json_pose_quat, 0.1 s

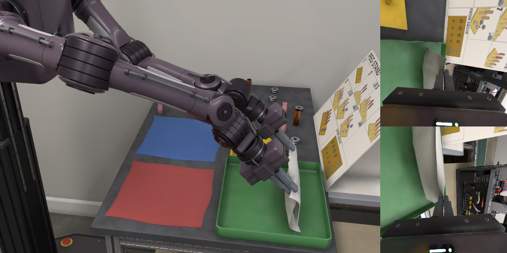R 751 -194 952, 71 0 -70, 70 0 71, 2. L 752 -20 953, 71 -1 -71, 71 0 71, 2. Base. Camera 654 -1038 1604, -14 85 -51, 99 16 -1
{"right": {"position": [0.751, -0.194, 0.952], "rotation": [0.272, 0.652, 0.654, 0.272], "gripper": 0.002}, "left": {"position": [0.752, -0.020, 0.953], "rotation": [0.272, 0.655, 0.651, 0.269], "gripper": 0.002}, "base": [0.000, 0.000, 0.000]}

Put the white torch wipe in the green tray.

{"right": {"position": [0.743, -0.195, 0.942], "rotation": [0.272, 0.652, 0.653, 0.273], "gripper": 0.000}, "left": {"position": [0.743, -0.020, 0.943], "rotation": [0.272, 0.655, 0.651, 0.270], "gripper": 0.000}}
